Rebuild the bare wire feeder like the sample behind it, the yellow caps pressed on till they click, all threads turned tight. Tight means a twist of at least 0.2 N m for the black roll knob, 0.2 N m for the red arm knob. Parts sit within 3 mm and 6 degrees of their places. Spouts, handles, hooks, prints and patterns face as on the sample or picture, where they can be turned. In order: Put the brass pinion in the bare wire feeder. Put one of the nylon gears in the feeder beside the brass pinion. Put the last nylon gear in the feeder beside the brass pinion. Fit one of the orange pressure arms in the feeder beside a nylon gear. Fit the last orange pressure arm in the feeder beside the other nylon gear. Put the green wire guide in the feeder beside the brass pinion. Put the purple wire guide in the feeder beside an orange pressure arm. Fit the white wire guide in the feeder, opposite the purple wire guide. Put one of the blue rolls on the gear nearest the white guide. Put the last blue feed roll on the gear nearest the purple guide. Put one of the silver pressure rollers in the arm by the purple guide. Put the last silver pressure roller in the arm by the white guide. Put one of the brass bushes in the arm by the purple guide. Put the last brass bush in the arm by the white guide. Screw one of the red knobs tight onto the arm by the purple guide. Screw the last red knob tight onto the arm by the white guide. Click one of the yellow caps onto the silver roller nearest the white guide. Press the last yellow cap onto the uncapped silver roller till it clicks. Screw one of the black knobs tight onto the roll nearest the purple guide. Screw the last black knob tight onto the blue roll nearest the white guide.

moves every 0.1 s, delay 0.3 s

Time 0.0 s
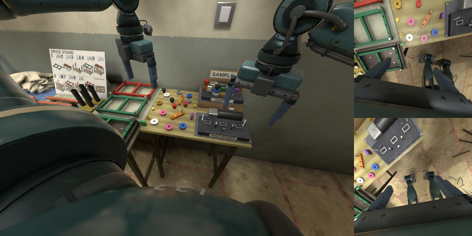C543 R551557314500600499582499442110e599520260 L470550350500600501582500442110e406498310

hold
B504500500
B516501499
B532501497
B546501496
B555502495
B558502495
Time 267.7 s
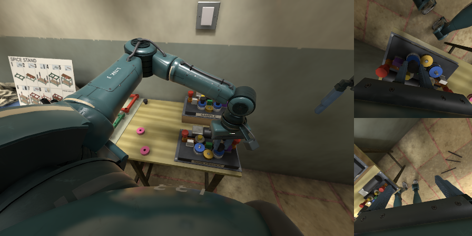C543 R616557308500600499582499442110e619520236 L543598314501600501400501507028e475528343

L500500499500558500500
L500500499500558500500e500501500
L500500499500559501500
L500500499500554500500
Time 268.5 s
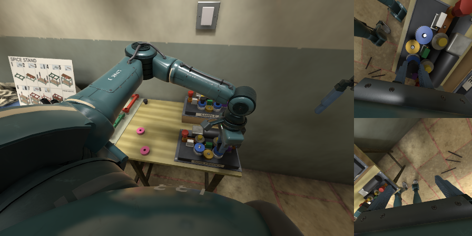C543 R616557308500600499582499442110e619520236 L543598313501600500511500599028e475530343

L500500499500477500510e502497499
L500500499500455500508
L500500499500444500500
L500500501500443500500e499497500
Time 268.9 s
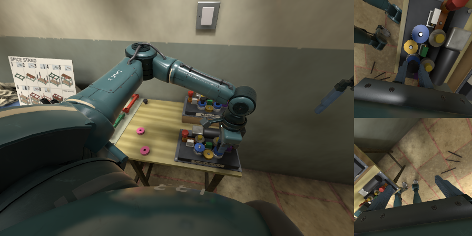C543 R616557308500600499582499442110e619520236 L543598313501600500514500599028e475530343

L500501501500443500500
L500500500500444500500
L500500500500445500500e501495499
L500500500500444500500
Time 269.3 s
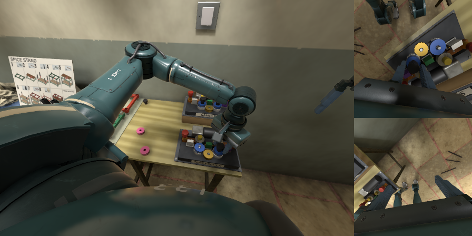C543 R616557308500600499582499442110e619520236 L543598313501600500439500579036e475529343

L500500500500443500500
L500500500500443501500e502496499
L500500501500444501500
L500500500500444500500
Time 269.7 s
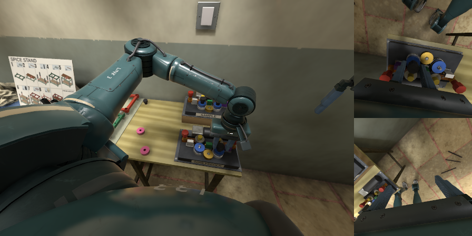C543 R616557308500600499582499442110e619520236 L543598313501600500401501511036e475528343

L500500500500444500500
L500500500500444500500e501495499
L500500500500444500500
L500499500500444500500
